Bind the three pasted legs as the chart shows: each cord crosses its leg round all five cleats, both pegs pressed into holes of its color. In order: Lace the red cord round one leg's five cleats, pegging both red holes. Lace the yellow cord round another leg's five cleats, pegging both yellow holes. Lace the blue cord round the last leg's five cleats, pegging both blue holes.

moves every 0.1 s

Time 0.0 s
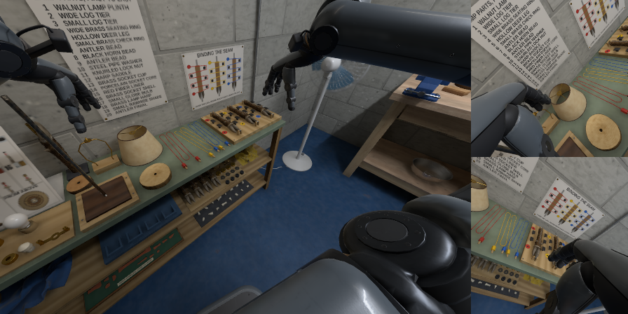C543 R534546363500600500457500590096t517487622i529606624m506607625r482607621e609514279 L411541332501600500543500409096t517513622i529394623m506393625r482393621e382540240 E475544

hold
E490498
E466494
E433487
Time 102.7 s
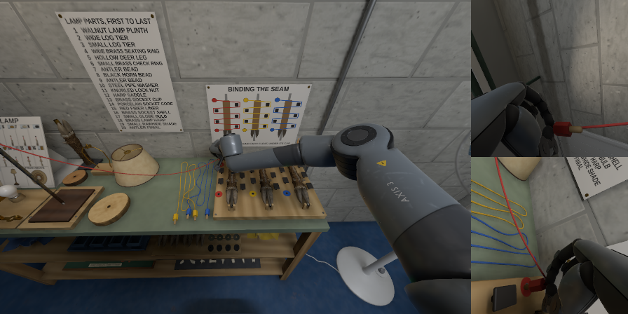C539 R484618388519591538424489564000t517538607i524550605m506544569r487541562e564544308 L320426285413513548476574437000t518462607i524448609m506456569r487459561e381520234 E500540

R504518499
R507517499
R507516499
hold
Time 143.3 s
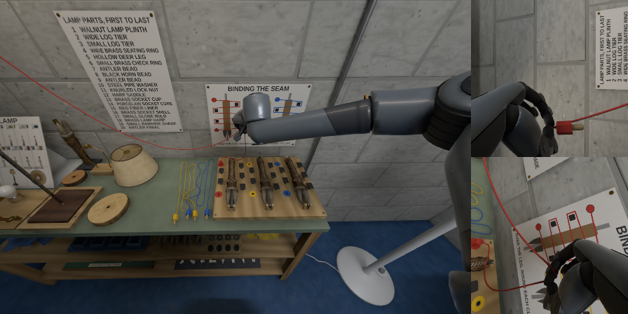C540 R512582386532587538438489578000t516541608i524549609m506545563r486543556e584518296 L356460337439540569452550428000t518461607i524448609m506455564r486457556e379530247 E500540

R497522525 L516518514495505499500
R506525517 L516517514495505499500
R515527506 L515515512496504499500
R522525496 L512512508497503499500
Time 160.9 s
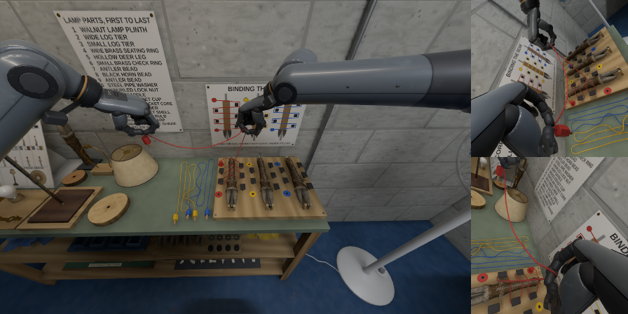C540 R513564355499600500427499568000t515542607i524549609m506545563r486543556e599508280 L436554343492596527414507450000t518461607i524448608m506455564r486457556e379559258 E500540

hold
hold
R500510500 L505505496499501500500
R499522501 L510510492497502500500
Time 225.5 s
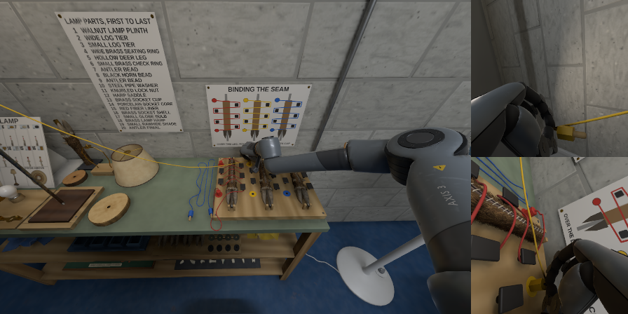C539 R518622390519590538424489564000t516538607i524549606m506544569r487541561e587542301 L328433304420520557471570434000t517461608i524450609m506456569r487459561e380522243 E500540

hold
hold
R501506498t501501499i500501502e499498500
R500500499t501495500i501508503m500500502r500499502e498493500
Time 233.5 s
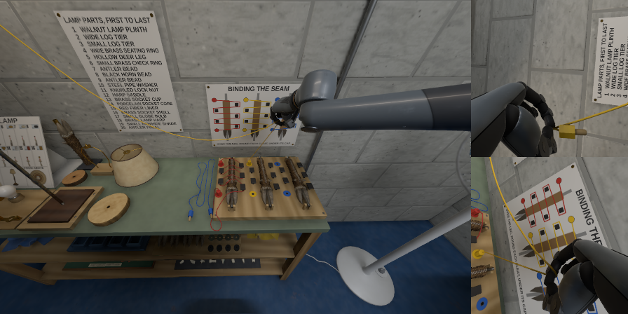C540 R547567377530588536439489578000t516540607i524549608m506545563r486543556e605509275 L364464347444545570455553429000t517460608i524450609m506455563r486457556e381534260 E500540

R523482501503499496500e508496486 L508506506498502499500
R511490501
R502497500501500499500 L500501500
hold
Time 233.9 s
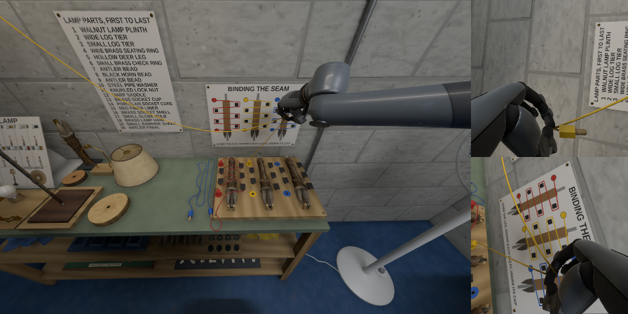C540 R551563378532587538438488578000t516540607i524549608m506545563r486543556e607508271 L366465348445546570454553429000t517460608i524450609m506455563r486457556e381534261 E500540

R500500500500500500500
hold
hold
hold
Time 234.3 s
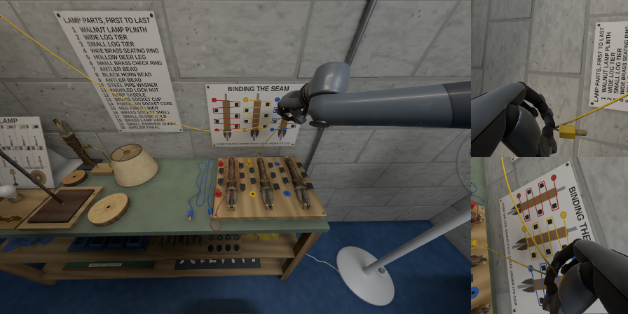C540 R551563378532587538438488578000t516540607i524549608m506545563r486543556e607508271 L366465348445546570454553429000t517460608i524450609m506455563r486457556e381534261 E500540

hold
R499511500 L510509507498502500500
R499523501 L520517514496504499500
R497535506 L519516514496504499500
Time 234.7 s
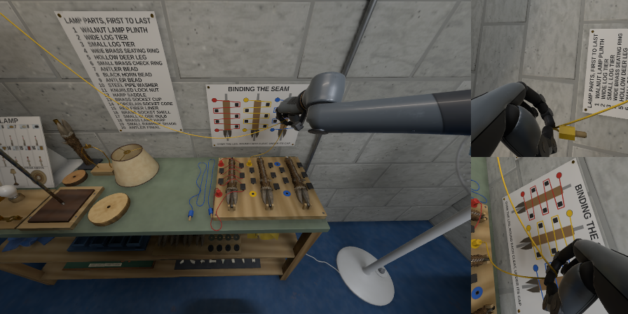C540 R550569378532587538438489578000t516540607i524549608m506545563r486543556e607510273 L371469352448549570452551429000t517460608i524450609m506455563r486457556e382536262 E500540

R494540511 L513512510497503499500
R490532518e487511523 L511510507497503499500
R487521524e482507524 L511511506497503499500
R491518527e482509523 L514514508497503499500
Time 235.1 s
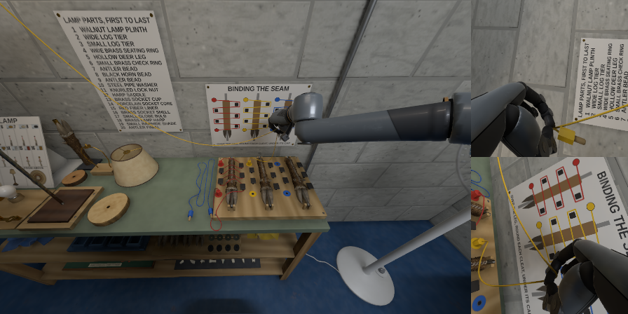C540 R546581385532587538438489578000t516540607i524549608m506545563r486543556e602514282 L376473355451552570450549429000t517460608i524450609m506455563r486457556e382537263 E500540

R497521525 L517517510496503499500
R507525517 L519516510496504499500
R516528506 L519514509496504498500
R521526495 L516511506497503499500
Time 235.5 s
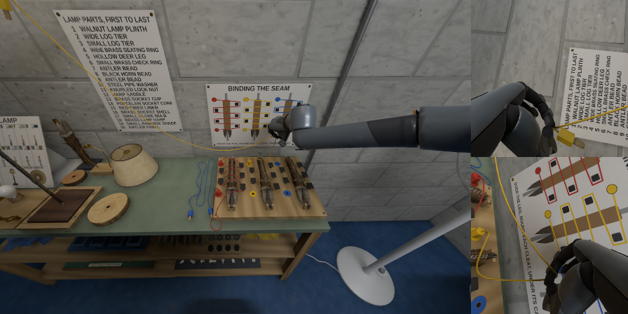C540 R550593392532587538438489578000t516540607i524549608m506545563r486543556e599521287 L384481359456558569447545429000t517460608i524450609m506455563r486457556e383539265 E500540

R522522487 L511507503498502499500
R516517478499501502500 L505504501
R507514471496502504500
R496512469493503507500e510496488 L498499499
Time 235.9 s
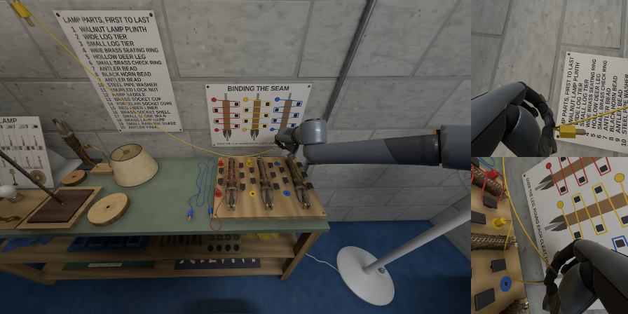C540 R555600384530589535439489579000t516540607i524549608m506545563r486543556e607525282 L386483360457559569446545429000t517460608i524450609m506455563r486457556e383540266 E500540

R488512470491504509500 L495497498
R480512475489504510500 L493495497501499501500
R475513480489504510500 L492494496502498501500
R470512487489504510500 L490491495502498501500
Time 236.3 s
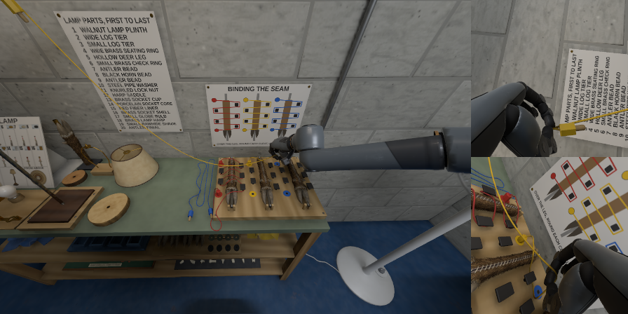C540 R545607371516597518446493584000t516540607i524549608m506545563r486543556e608524281 L383481359456557569447545429000t517460608i524450609m506455563r486457556e383540266 E500540

R468513494490504510500 L488489494503497501500
R465513499491504509500 L485486492504497501500
R464514501492503507500e478504521 L483485491504496501500
R461513501495502505500e477506521 L482483489504496501500
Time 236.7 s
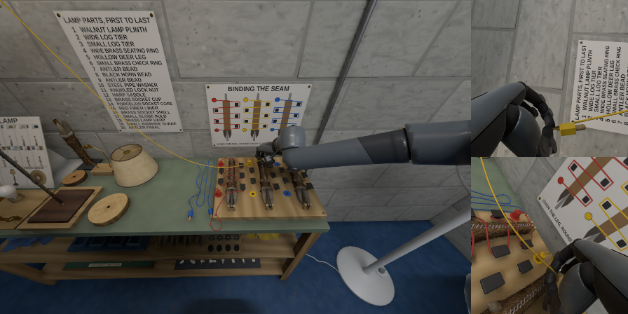C540 R530613370505600504451499587000t516540607i524549608m506545563r486543556e600525289 L376475355451553570450548428000t517460608i524450609m506455563r486457556e382538264 E500540

R457510500e477509520 L482484489504496501500
R456502499500501501500e477506517 L486486490503497501500
R459491500500502501500e477498513 L488488492503497501500
R472473503499501502500 L488488492503497501500
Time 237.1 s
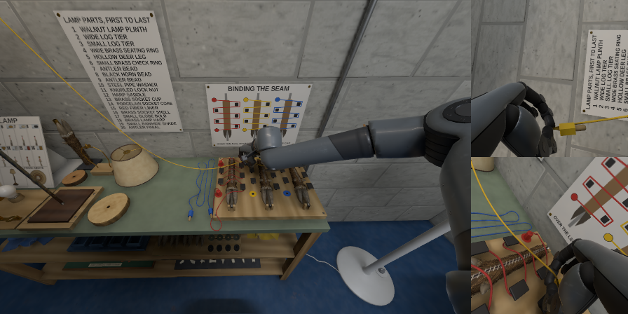C540 R512611370503600503453499588000t516540607i524549608m506545563r486543556e590527296 L370469351447549570453551428000t517460608i524450609m506455563r486457556e382536262 E500540

R488458506499501502500 L486487489503497501500
R497450508 L485485487504497502500
R500449508499501501500e496475491 L486485487504497502500
R501450508e495477492 L491492493
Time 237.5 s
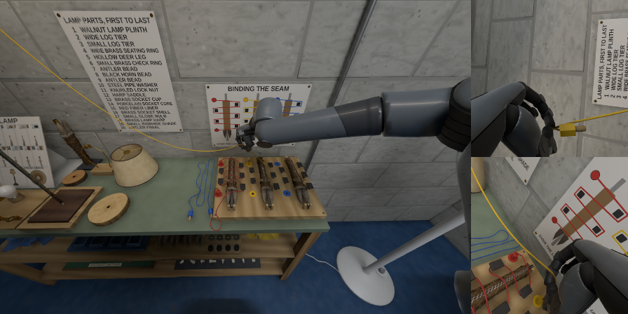C540 R510590374501600502455499589000t516540607i524549608m506545563r486543556e587517294 L364463346444544570454554429000t517460608i524450609m506455563r486457556e381534261 E500540

R500449509499501501500e496481492 L496498498
R501450509499501501500e496485494 L501501502
R500451509499501501500e495488496 L504502502499500500500
R500460507e494490498 L504503502
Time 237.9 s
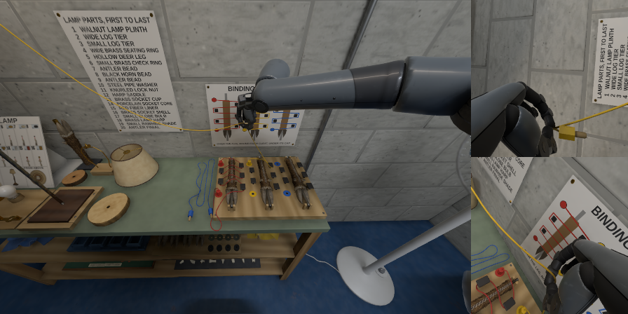C540 R510569378500600501456499590000t516540607i524549608m506545563r486543556e586511291 L364463347444545570454553429000t517460608i524450609m506455563r486457556e381534260 E500540

R500472504499500500500
R500485502 L501501501
hold
L501500500
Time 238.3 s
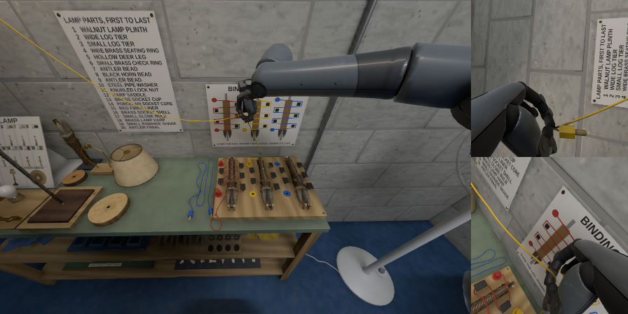C540 R510564378500600500456500590000t516540607i524549608m506545563r486543556e584509291 L365464347444545569454553429000t517460608i524450609m506455563r486457556e381534260 E500540

hold
R500500500
hold
hold
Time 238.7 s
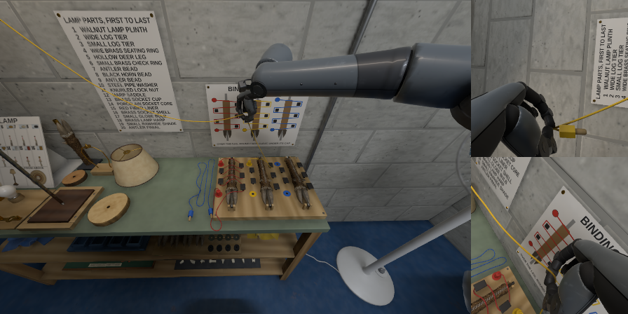C540 R510564379500600500456500590000t516540607i524549608m506545563r486543556e584509291 L364464347444545569454553429000t517460608i524450609m506455563r486457556e381534260 E500540

hold
hold
hold
hold
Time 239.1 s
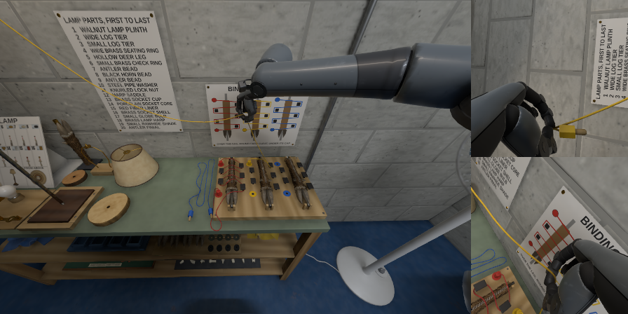C540 R510564379500600500456500590000t516540607i524549608m506545563r486543556e584509291 L364464347444545569454553429000t517460608i524450609m506455563r486457556e381534260 E500540

hold
hold
R500501500 L502501501
R500505501 L509507506498502499500
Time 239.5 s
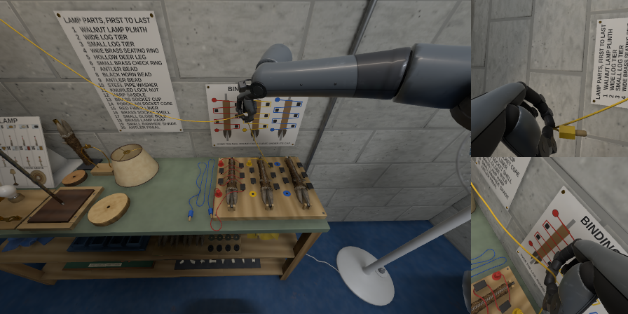C540 R510564379500600500456500590000t516540607i524549608m506545563r486543556e584509291 L365464347444545569454553429000t517460608i524450609m506455563r486457556e381534260 E500540

R501510501 L516514511496504498500
R502513502 L520517515496504499500
R502516502 L521518515496504499500
R500528502 L522519514495505498500
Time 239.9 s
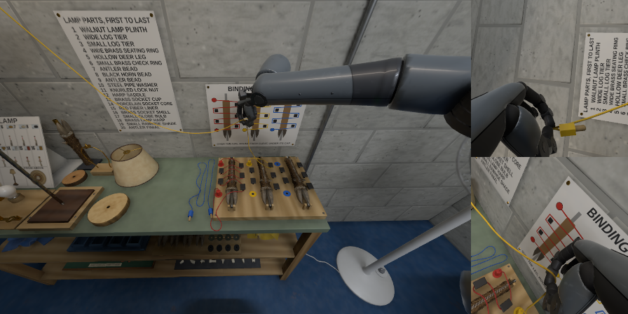C540 R511571379500600500456500590000t516540607i524549608m506545563r486543556e585511292 L374472354449551570451550428000t517460608i524450609m506455563r486457556e382537263 E500540

R499539501500499500500e499511506 L522520513495505498500
R498540496e500510505 L519518511495504499500
R497536490501499500500e504508502 L515515508496504499500
R497531483e507506500 L515512506497504499500
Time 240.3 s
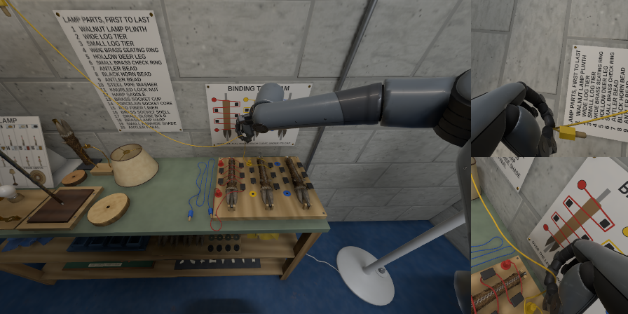C540 R509587376500600500454500589000t516540607i524549608m506545563r486543556e585515294 L382479358455556569447546429000t517460608i524450609m506455563r486457556e382539265 E500540

R498528478500499500500e509507499 L516513506497503499500
R499528477e510507498 L518516507496503499500
R501529478500499501500e510508498 L519517509495504499500
R505529479 L519517508496504498500
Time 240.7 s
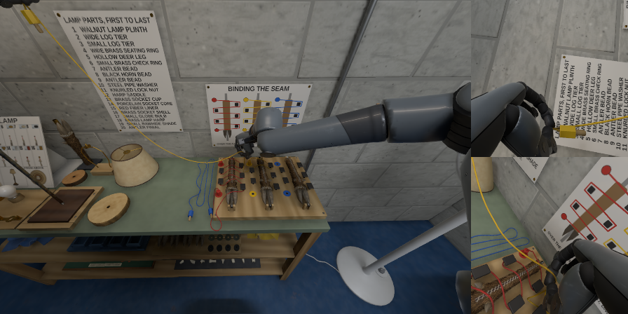C540 R510600366499600500453500588000t516540607i524549608m506545563r486543556e589518294 L390486362459561568444543429000t517460608i524450609m506455563r486457556e383541267 E500540

R511529481500499500500 L519516507496504498500
R517527485 L516514505496503499500
R523525490500499500500 L514512504497503500500
R529520494 L514512504497503499500
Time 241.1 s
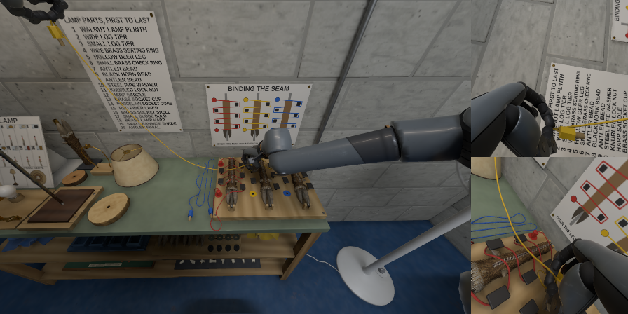C540 R518611361500600500452500588000t516540607i524549608m506545563r486543556e596524292 L397493364463565567441540429000t517460608i524450609m506455563r486457556e384543268 E500540

R532515497500499500500 L515513504497503499500
R535510500e517500486 L518515503496503499500
R537507502499499500500 L520518503495504499500
R540503503 L521519504495504499500
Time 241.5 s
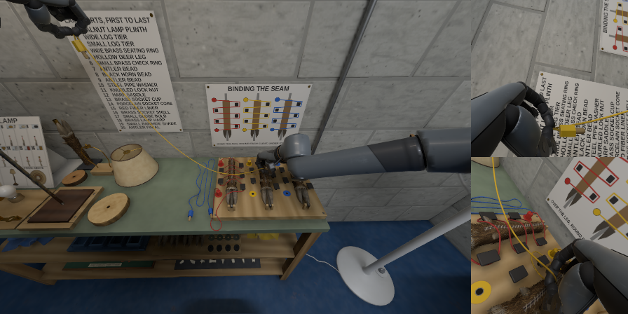C540 R533615361500600500451500587000t516540607i524549608m506545563r486543556e604525286 L405500366468569564438536430000t517460608i524450609m506455563r486457556e384545270 E500540

R543501504500499500500 L520518504496504499500
R545497505500498500500 L515513502497503499500
R543490506 L508506500
R527474507500499500500 L499499499
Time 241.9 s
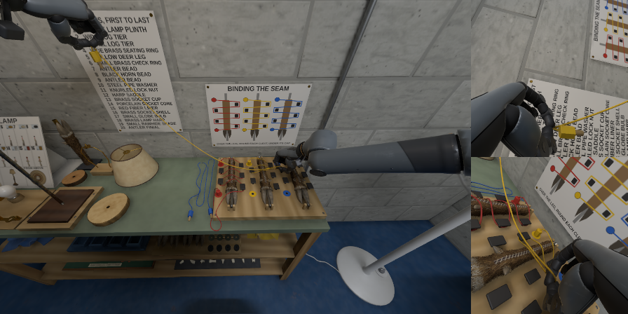C540 R551612363499600500450499586000t516540607i524549608m506545563r486543556e610523278 L410504367470572563436534431000t517460608i524450609m506455563r486457556e385547271 E500540

R509459508500499500500 L493494499501499500500
R497450509499498499500 L488491498502498500500
R492448509499498499500 L487489498503498500500
R490448509 L491491498502498501500
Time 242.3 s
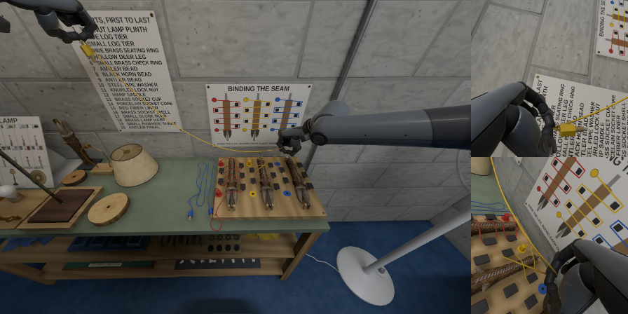C540 R551591368500600500448499585000t516540607i524549608m506545563r486543556e609515274 L406501366469570564438536430000t517460608i524450609m506455563r486457556e385546271 E500540

R490449508500499500500 L496495499
R491448509500498500500 L500500500
R492450508 L503502501
R493459507499499500500e491489502 L503502501
